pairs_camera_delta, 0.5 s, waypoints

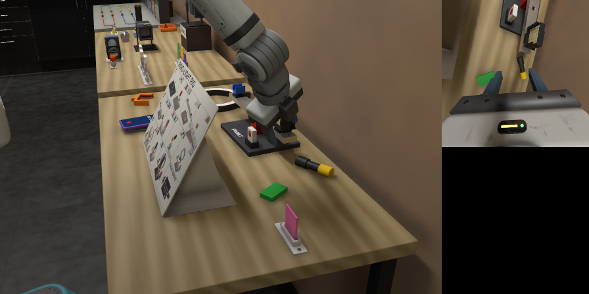R 130 -40 908, 26 52 82, 67 -70 23, 57. Base. Camera 1220, -2 -90 -44

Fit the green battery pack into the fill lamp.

position x=+1 y=+36 z=-22 rotation rx=+12.8 ry=+12.6 rz=+14.4 | base forward=+0 left=+0 turn_left=+0.0
